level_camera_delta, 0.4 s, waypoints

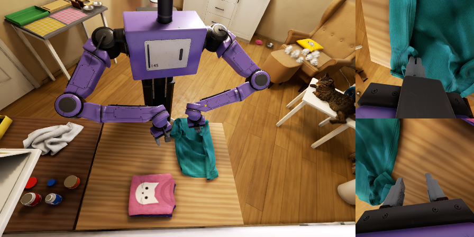R -8 779 386, 10 99 -9, -81 3 -59, 48. L 206 830 489, 31 95 1, -95 31 -2, 2. Base. Camera 883, 8 82 56, 100 -10 0

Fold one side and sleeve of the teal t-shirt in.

R500500500 L482518497500500486498 B500500500
